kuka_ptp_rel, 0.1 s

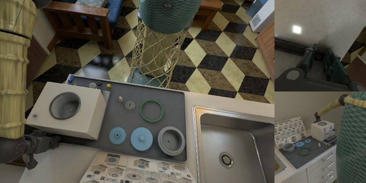R joints 99 23 32 51 138 69 3, 930 -366 36, -19 -2 -98, 11 -99 0, 27. Torso joints 811. Base. Camera 919 -3 708, -46 -6 -88, -24 97 6

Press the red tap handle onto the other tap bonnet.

PTP_REL {A1 0.04, A2 0.03, A3 -0.01, A4 0.08, A5 -0.01, A6 -0.03, A7 0.02}
